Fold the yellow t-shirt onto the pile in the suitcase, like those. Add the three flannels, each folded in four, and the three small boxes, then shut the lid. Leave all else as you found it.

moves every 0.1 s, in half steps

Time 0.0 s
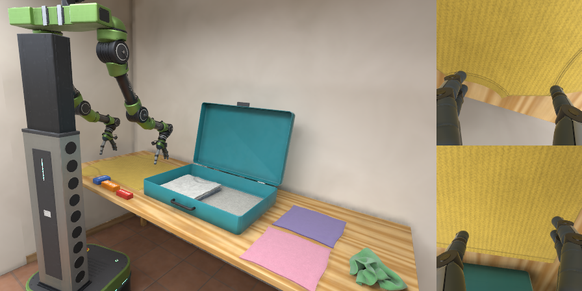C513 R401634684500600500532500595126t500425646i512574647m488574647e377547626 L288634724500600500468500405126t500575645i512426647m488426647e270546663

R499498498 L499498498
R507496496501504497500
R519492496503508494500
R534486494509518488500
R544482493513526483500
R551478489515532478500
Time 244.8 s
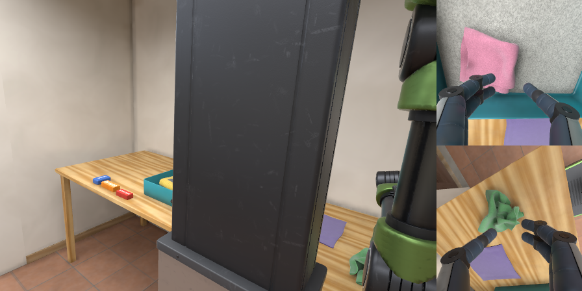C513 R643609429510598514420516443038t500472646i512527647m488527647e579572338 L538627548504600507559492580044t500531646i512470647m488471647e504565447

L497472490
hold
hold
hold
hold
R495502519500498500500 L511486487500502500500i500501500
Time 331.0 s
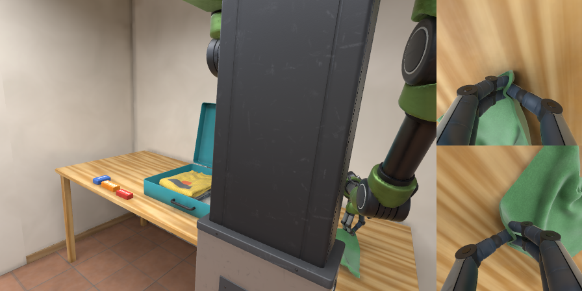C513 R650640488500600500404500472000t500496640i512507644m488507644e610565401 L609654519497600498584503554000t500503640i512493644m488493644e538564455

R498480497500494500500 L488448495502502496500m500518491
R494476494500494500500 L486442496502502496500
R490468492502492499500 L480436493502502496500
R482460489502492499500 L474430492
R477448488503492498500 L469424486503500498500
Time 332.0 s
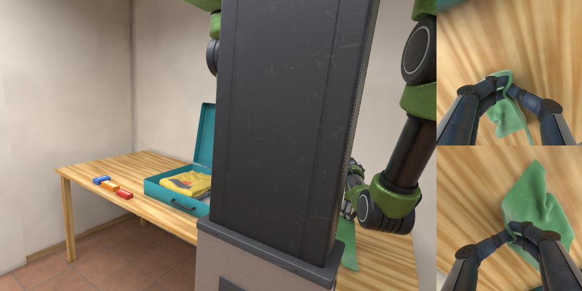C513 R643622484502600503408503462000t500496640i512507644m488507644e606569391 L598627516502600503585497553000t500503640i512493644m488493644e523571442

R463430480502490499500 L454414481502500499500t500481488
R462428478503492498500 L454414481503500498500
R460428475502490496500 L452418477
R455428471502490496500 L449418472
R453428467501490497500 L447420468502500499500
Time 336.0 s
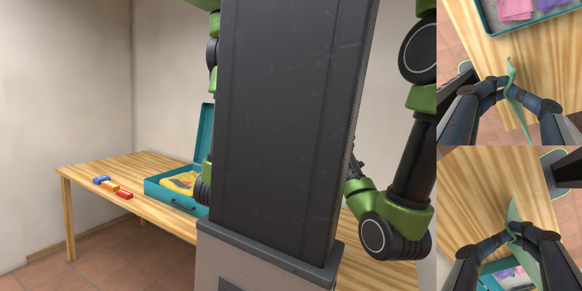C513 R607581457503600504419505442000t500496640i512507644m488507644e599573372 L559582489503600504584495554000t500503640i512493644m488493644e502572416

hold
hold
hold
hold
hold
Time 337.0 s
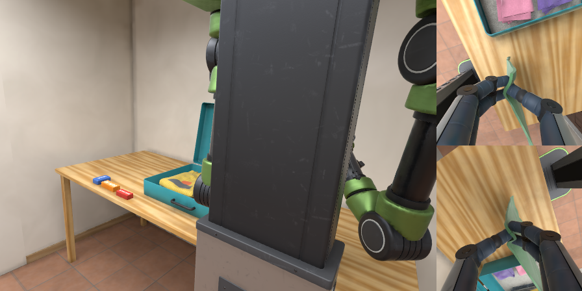C513 R607581457503600504419505442000t500496640i512507644m488507644e599573372 L559582489503600504584495554000t500503640i512493644m488493644e502572416

hold
hold
hold
hold
hold
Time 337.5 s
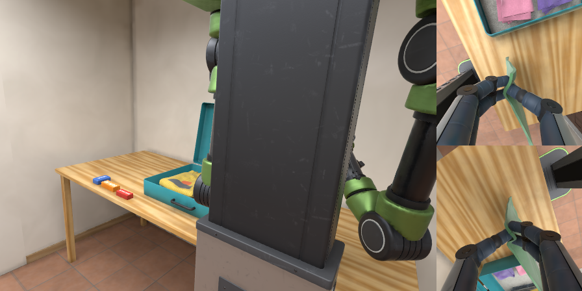C513 R607581457503600504419505442000t500496640i512507644m488507644e599573372 L559582489503600504584495554000t500503640i512493644m488493644e502572416

hold
hold
hold
hold
hold
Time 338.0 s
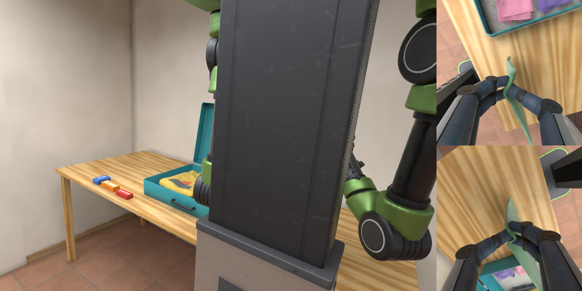C513 R607581457503600504419505442000t500496640i512507644m488507644e599573372 L559582489503600504584495554000t500503640i512493644m488493644e502572416

hold
hold
hold
hold
hold
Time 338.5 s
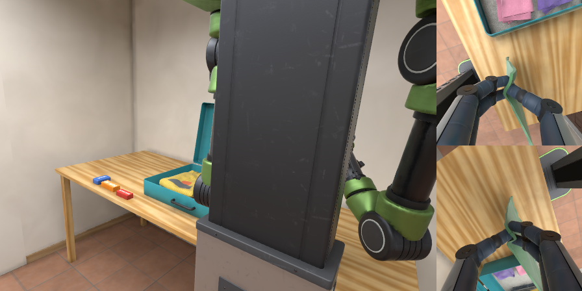C513 R607581457503600504419505442000t500496640i512507644m488507644e599573372 L559582489503600504584495554000t500503640i512493644m488493644e502572416

R503512498498498501500 L498510501499498503500
R503522498497498502500 L499522503498498504500
R505534501495496503500 L500534504493496504500
R507540505493494504500 L505540509491494505500
R513546511491494505500 L508544514491494505500
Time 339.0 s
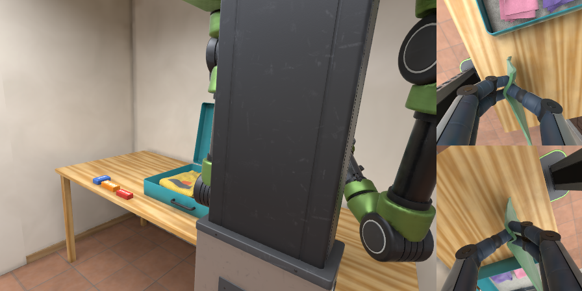C513 R607586457501600502420501440000t500496640i512507644m488507644e599573371 L560587490501600501583499556000t500503640i512493644m488493644e502572416

R516548516491496505500 L512546521494496506500
R520548523493498504500 L516546528496498505500
R524546530495500503500 L519546533496500505500
R527546535497500502500 L522546538
R530546540497502502500 L527546542497500502500
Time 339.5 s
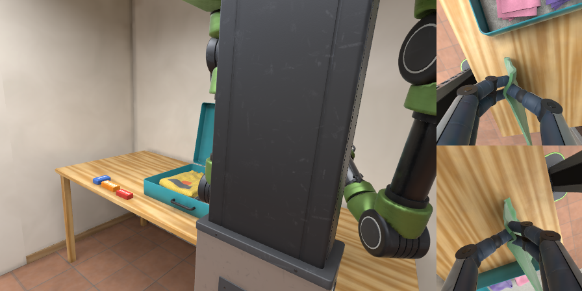C513 R611595463498600497421496439000t500496640i512507644m488507644e600573374 L563595495498600497582503557000t500503640i512493644m488493644e505573421

R534548543 L529548546
R536550546 L531550549498500501500
R537554548 L533554553
R537558548 L534558554
R539560551 L534560554
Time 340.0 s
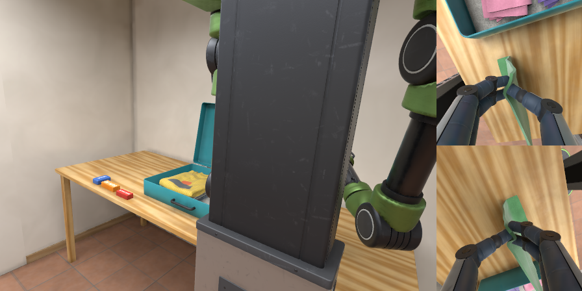C513 R617605472497600496421495439000t500496640i512507644m488507644e601572380 L570606505497600495582505557000t500503640i512493644m488493644e510573428

R539564551 L534562554
R540564553 L535564556
R542566552 L538566557503500498500
R542566552 L537566555
R541566550503500498500 L537564555
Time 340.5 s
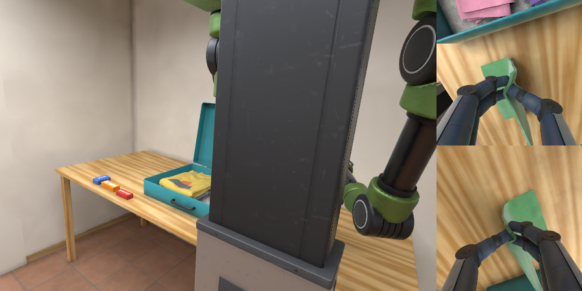C513 R625618483497600496421495439000t500496640i512507644m488507644e603570388 L577618515498600496582504557000t500503640i512493644m488493644e515573436

R537562548 L533562553503500498500
R536560546 L532560551
R535558544502500496500 L530556547503500498500
R534556543 L529554546506500499500
R533554541502500496500 L529554546
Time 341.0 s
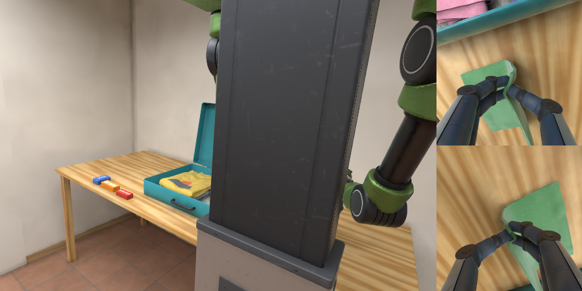C513 R631630493498600497421497439000t500496640i512507644m488507644e605567397 L584630525499600497582503557000t500503640i512493644m488493644e521571444

R533554541503500498500 L528552544
R532552539505500497500 L527552542503500498500
R530548536 L526548540503500498500
R527544531 L521544536
R524536525 L518536531503500498500
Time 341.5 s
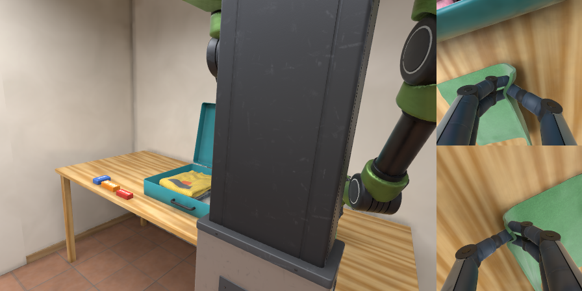C513 R637639501499600499421499438000t500496640i512507644m488507644e608563406 L589639533499600499582501557000t500503640i512493644m488493644e526568452

R517526518 L512524521
hold
hold
hold
L497500499
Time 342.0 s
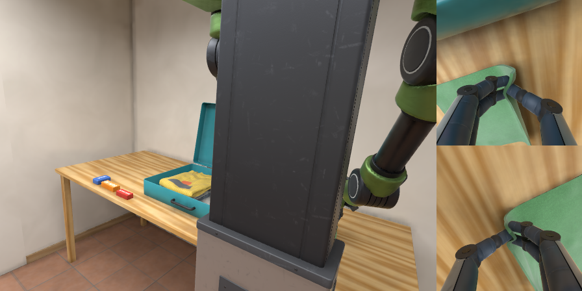C513 R638642503500600500421499438000t500496640i512507644m488507644e609561410 L591642535500600500582500557000t500503640i512493644m488493644e528567455

hold
R504498495 L497500499
R498490489500498500500 L493492492
R493480481498492501500 L488482484499502503500
R485472470498486501500 L482470473499504503500
R481466463497480502500 L478464466498506504500
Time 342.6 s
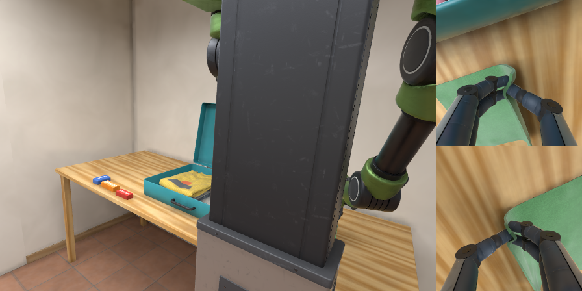C513 R637639501499600499423499436000t500496640i512507644m488507644e608563407 L589640533500600499583501556000t500503640i512493644m488493644e527568453

R477462456498480504500 L474460460498504504500
R475460452498484504500 L471460454498504504500
R471466447 L468464449
R471472443 L466472446
R470484441498498501500 L466482446
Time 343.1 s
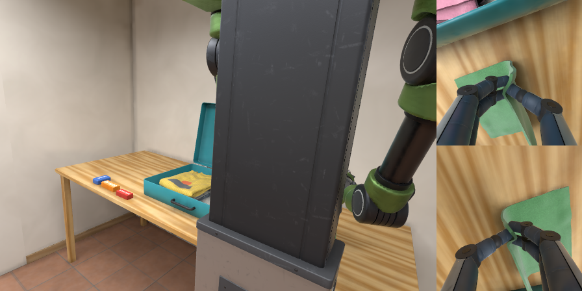C513 R631632492498600498430497429000t500496640i512507644m488507644e606568396 L584632525498600498584503554000t500503640i512493644m488493644e521571445

R469496439 L465496444
R470512441 L467510443
R470524441 L468524445
R472534444 L469534446
R472540444 L468540449
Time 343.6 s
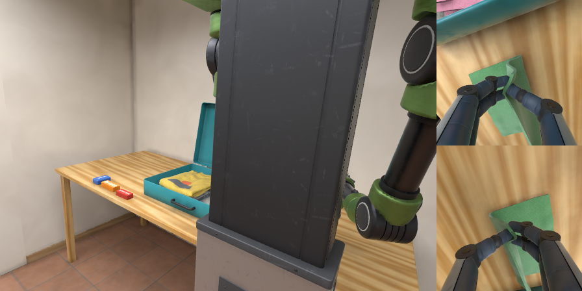C513 R625634482497600498430497428000t500496640i512507644m488507644e603571385 L578634514498600498584503554000t500503640i512493644m488493644e515573435

R474544448 L469544451
R475544450 L470544453
R476546451 L473546453
R477546453 L475544457
R478544458 L477544460
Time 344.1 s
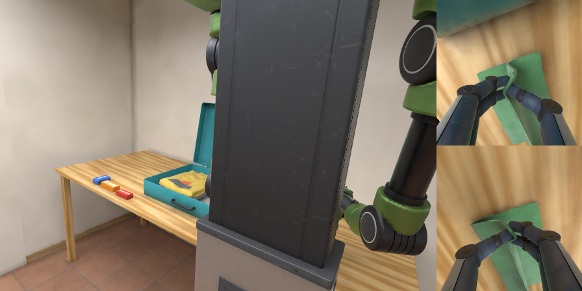C513 R620642473497600498430497429000t500496640i512507644m488507644e601572376 L572642505498600498584503554000t500503640i512493644m488493644e509573427

R480542458 L476542463
R483538463 L479536468
R486532469 L481532472
R491522477 L488522479
hold
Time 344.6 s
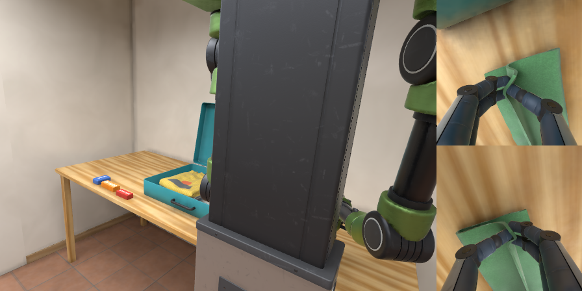C513 R616649467497600498430497428000t500496640i512507644m488507644e601573371 L569649499498600498584503554000t500503640i512493644m488493644e506573422

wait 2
R500502496
hold
Lt500482490i500516492m500516492
R501502495 Lt500484491i500514493m500515493
R500502493t500517490i500483491m500484492 L496502498t500485492i500513494m500514494
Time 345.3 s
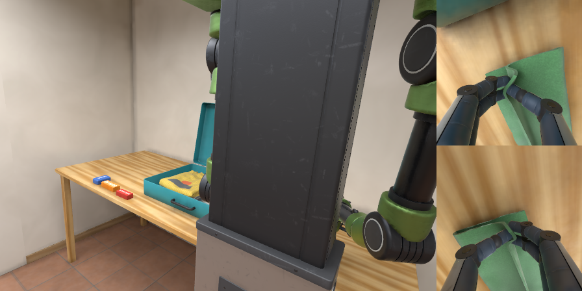C513 R616650466497600498430496429000t500496640i512507644m488507644e600573371 L568650498498600498584503554000t500503640i512493644m488493644e506573422

R498504489t500512494i500487494m500488495 L495502496t500491496i500509496m500510496
R496504489t500509496i500490495m500491496 L494502494t500503502i500499500m500499500
R495504487t500505499i500493497m500494498 L495502491t500512505i500493502m500493502
R495504487t500495503i500503500m500503501 L495502491t500514505i500491502m500491502
R496502489t500488504i500509501m500509502 L495504491t500515504i500490502m500490502
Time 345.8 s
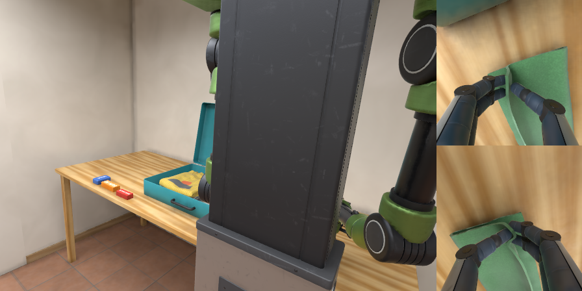C513 R615650464497600498430496429000t500495642i512508645m488508645e600573369 L567650497497600498584503554009t500513645i512487646m488487646e505573421

R494502490t500487504i500508502 L495502491t500507501i500494501m500494501
R494502490t500487502i500510501m500510501 L495502491t500505500i500495500m500495500
R494502490t500494501i500505501m500505501 L495502491i500497500m500496500
R494502490t500494500i500506500m500506500 L495502491t500503500i500496500m500496500
R494502490i500505500 L494502490t500503500i500496500m500496500
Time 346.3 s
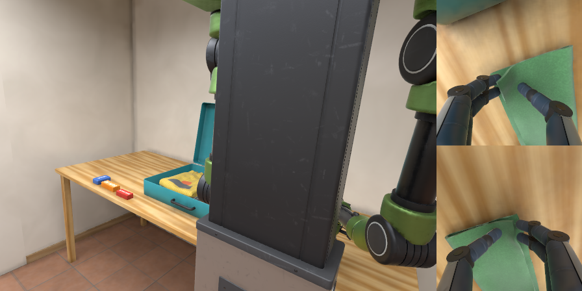C513 R614651463497600498430496429023t500479645i512519647m488519647e600573368 L567651496497600498584503554026t500522646i512479647m488479647e504573420

R494502490t500495500i500506500m500506500 L494500490t500504500i500495500m500496500
R493500488 L493500488
R491500484t500496500i500504500m500505500 L492500486t500504500i500496500m500496500
R489500481i500503500m500503500 L490500483
R486500476 L486500476
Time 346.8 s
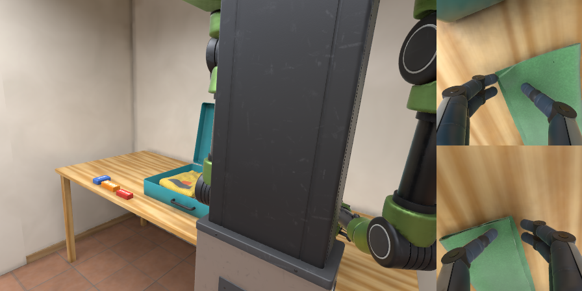C513 R612651460497600498430496429036t500473645i512526647m488526647e600573365 L565651494498600498584503554037t500528646i512473647m488474647e503573418

R481498472 L483498471
R479496468 L481496467
R481490467 L481490467
R488480472 L486482471
R498468476 L495470480
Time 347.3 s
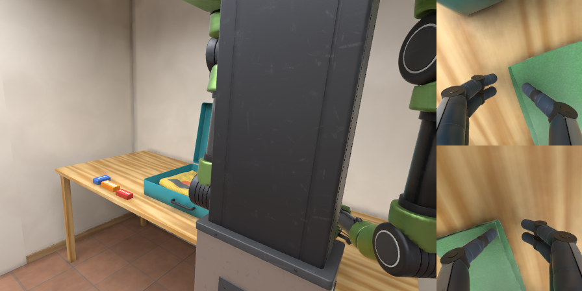C513 R609650455497600498430497429038t500472645i512527647m488527647e600573360 L562650488498600498584503554039t500528646i512473647m488473647e499572413

R518452483502502499500 L511458487500508500500
R537440483502504496500 L527446496500518500500t500501500i500499500m500499500
R562428487504506495500 L545438502502530499500
R581420488506508494500 L561434506501538497500t500502500i500498500m500498500
R594416487506510494500 L572436509502542496500
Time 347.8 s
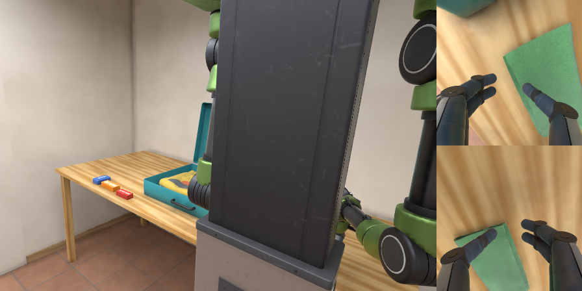C513 R617639452499600500428499431038t500472645i512527647m488527647e600573354 L567640488498600499590502543041t500529646i512472647m488472647e499572414

R600416488508510493500 L578438510501544495500i500498500m500498500
R599420486508510493500 L579446509501546497500
R596426486506510494500 L577456506501546497500
R590434484504510495500 L573470502499548498500
R584440486504508495500 L568480497499548498500
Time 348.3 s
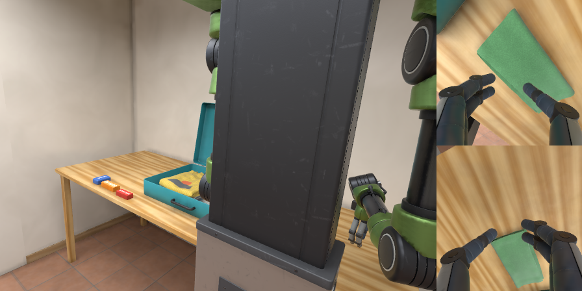C513 R636623450502600504424505436038t500472645i512527647m488527647e597573353 L583631489499600500599501514043t500530646i512470647m488470647e506573424

R580446483502508496500 L564488495499548498500
R576450483503508498500 L562494496499548498500
R573452485503508498500 L560496495499548498500
R568454486503508498500 L557498495499546498500
R562460487 L551498496500540500500
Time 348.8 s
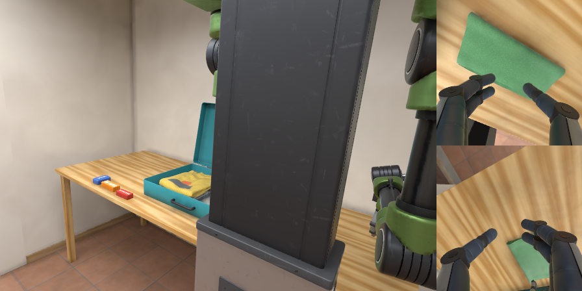C513 R651614447504600507420507440038t500472645i512527647m488527647e596573357 L595629489500600500598500481043t500530646i512470647m488470647e515573432

R553466488501506497500 L544498495500532500500
R534476491 L529498495500520500500
R519486496
L505498497
hold
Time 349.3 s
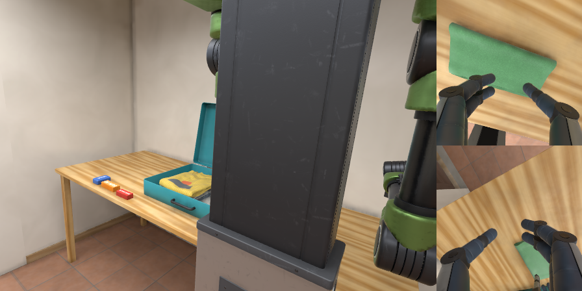C513 R658609446505600507419508442038t500472645i512527647m488527647e597573360 L601629488500600500594500467043t500530646i512470647m488470647e520572436

hold
hold
hold
R499498498
hold
hold
R496498498
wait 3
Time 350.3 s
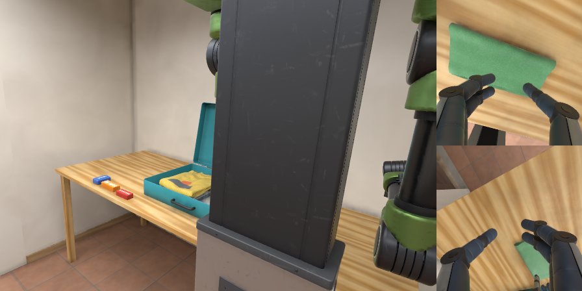C513 R658609446505600507419508442038t500472645i512527647m488527647e597573359 L601629488500600500594500467043t500530646i512470647m488470647e520572436

L515510486501506502500
L533522474502512503500
L554534457503522505500
L567542447504528507500
L572548444504534507500
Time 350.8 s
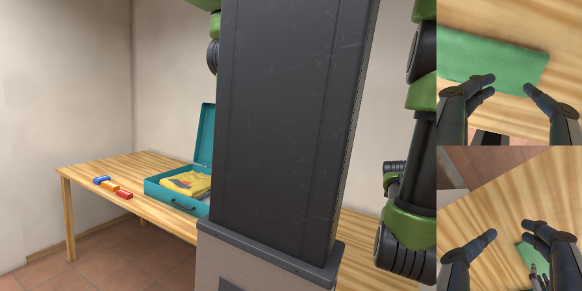C513 R658609446505600507419508442038t500472645i512527647m488527647e597573359 L609635482497600502590504456043t500530646i512470647m488470647e524571438

L570552445504532507500
L559552454503524505500
L548552463
L532548472
L521542481
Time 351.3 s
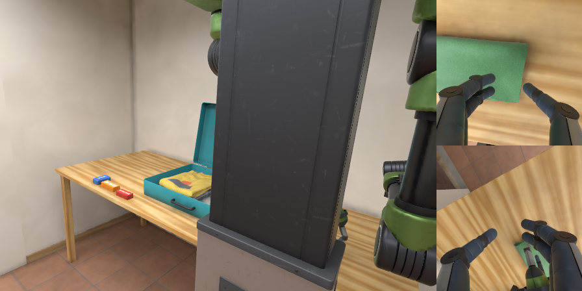C513 R658609446505600507419508442038t500472645i512527647m488527647e597573359 L620645474493600504583508445043t500530646i512470647m488470647e534569441

L510526489
L503514494
hold
hold
hold
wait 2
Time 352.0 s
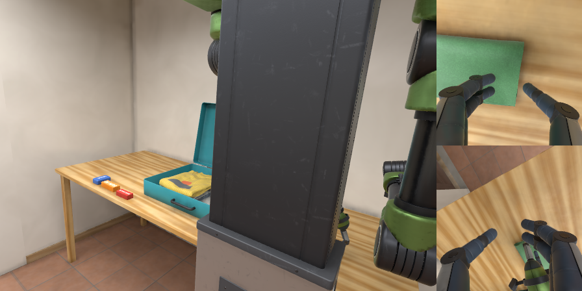C513 R658609446505600507419508442038t500472645i512527647m488527647e597573359 L621648473494600504583507445043t500530646i512470647m488470647e536568441

L501512497i500501500m500501500
L502522496
L502530496
L502528499
L500524500
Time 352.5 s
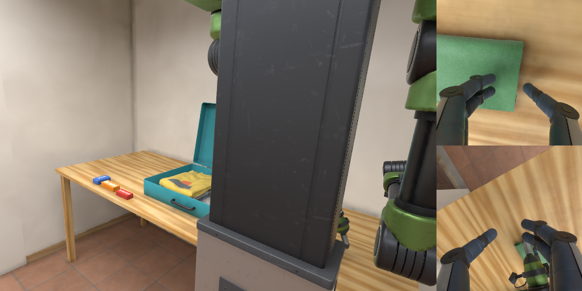C513 R658609446505600507419508442038t500472645i512527647m488527647e597573359 L621652473494600504583507445043t500530646i512471647m488471647e537568442

L499520498
L499516498
L499514498
L497512499
L497514499
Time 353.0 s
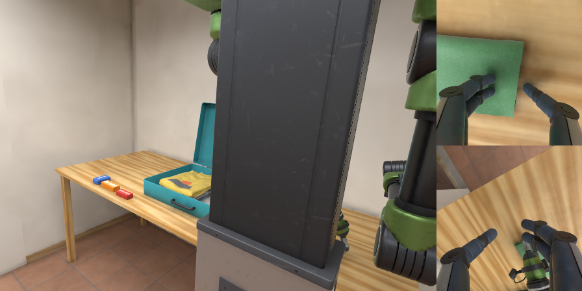C513 R658609446505600507419508442038t500472645i512527647m488527647e597573359 L622655473494600504583507445043t500530646i512471646m488470647e539567442

hold
Lm500501500
hold
Li500501500m500502500
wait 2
L494512501t500498500
L490512503t500492498i500506499m500506499
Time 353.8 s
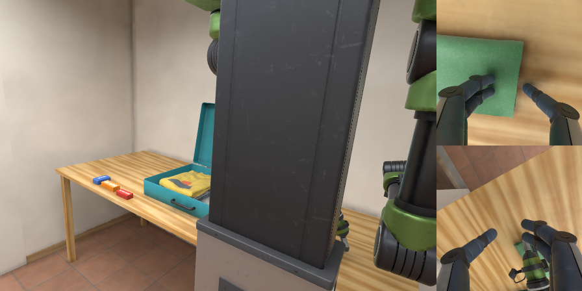C513 R658609446505600507419508442038t500472645i512527647m488527647e597573360 L622655473494600504583507445042t500530645i512470646m488470646e539567443

L487512505t500482494i500513497m500514497
L485510506t500479493i500516496m500517496
L487508505t500476490i500521494m500522494
L488508503t500480491i500521494m500521494
L488506503t500485494
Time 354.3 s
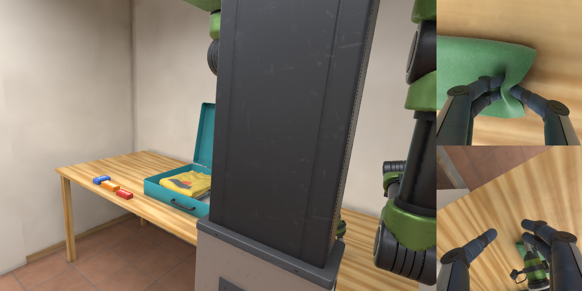C513 R658609446505600507419508442038t500472645i512527647m488527647e597573360 L620656474494600504583508445006t500509639i512486642m488488642e538567443

L488504503i500514497m500513497
L488506503
L486506504t500482492i500515496m500513496
L486508504t500481490i500516494m500513495
L486508504t500480490i500516494m500514495
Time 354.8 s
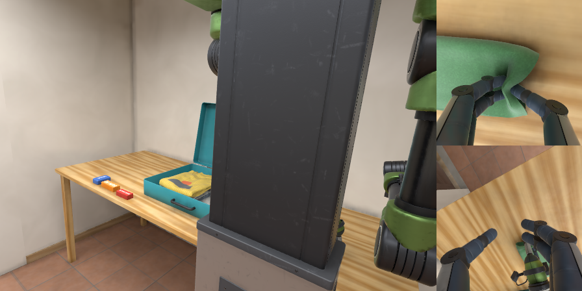C513 R658609445505600507419508442038t500472645i512527647m488527647e597573359 L619655475494600504583507445003t500510641i512489643m488491642e537568442

L488508503t500479489i500516494m500514495
Li500516494
Lm500514494
L490506499
hold
hold
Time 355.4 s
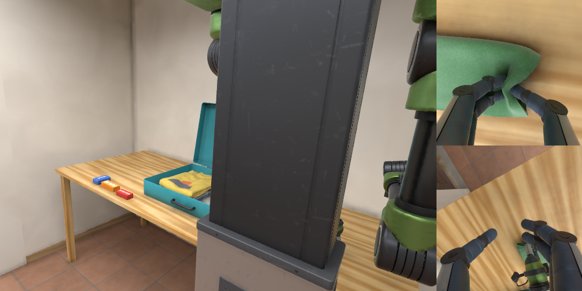C513 R658609446505600507419508442038t500472645i512527647m488527647e597573359 L618655475494600504583507445002t500510641i512490643m488491643e536568442

hold
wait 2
L493498500m500515494
L491490501
L488480503
L483470507t500478488i500517493
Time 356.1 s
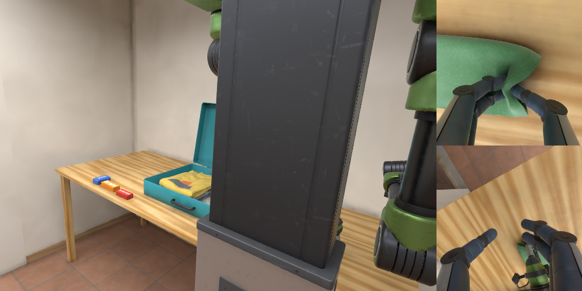C513 R658609446505600507419508442038t500472645i512527647m488527647e597573359 L617654476494600504583507445002t500510641i512489643m488491643e535568442

L477460511
L471454517
L465450520t500478488m500516493
L460450523
L457450525t500477487i500518492
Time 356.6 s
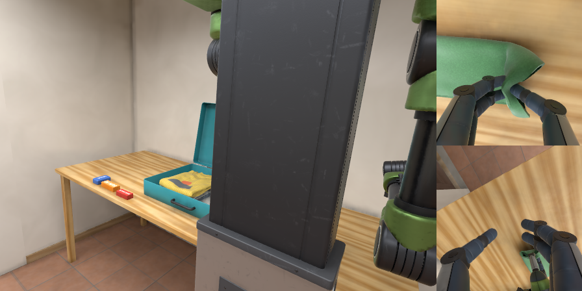C513 R658609446505600507419508442038t500472645i512527647m488527647e597573359 L612646479494600504583507445002t500509642i512489644m488491643e529570440

L455450526
L452452528
L452454528
L450458529
L448462530
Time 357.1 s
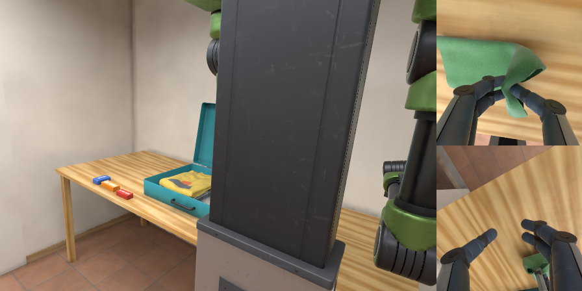C513 R658609446505600507419508442038t500472645i512527647m488527647e597573359 L603636485494600504584507445002t500509642i512489644m488491643e524571438

L448470530
L446480531
L447494533
L447508533
L446520531
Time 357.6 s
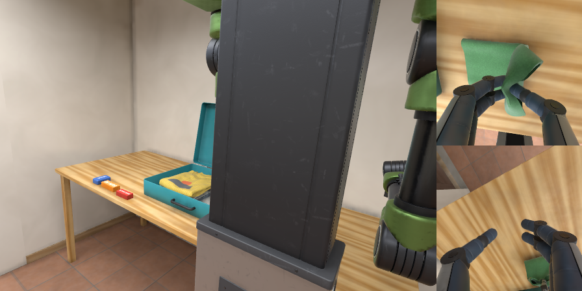C513 R658609446505600507419508442038t500472645i512527647m488527647e597573359 L593633491495600504583507445002t500509642i512489644m488491643e520572438

L448530530
L450534529
L453538527
L455538526
L459538524
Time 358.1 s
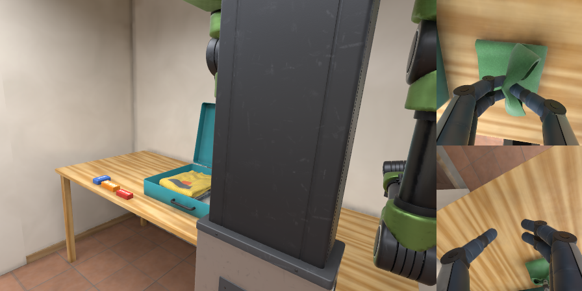C513 R658609446505600507419508442038t500472645i512527647m488527647e597573359 L583640497494600504583507445002t500509642i512489644m488491643e518572438

L462538522
L465536520
L469532518
L474528515m500517492
L481518511
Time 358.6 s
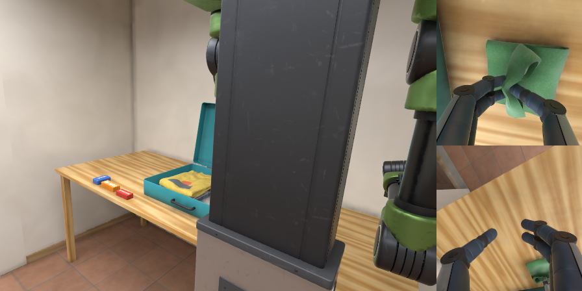C513 R658609446505600507419508442038t500472645i512527647m488527647e597573359 L577647502494600504583507445002t500509642i512489644m488491643e518572439

L489510504
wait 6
L497500499t500478488m500516493
Lt500480489i500516494m500515494
Lt500482491i500514495m500513495
L497500502t500487495i500510497m500508497
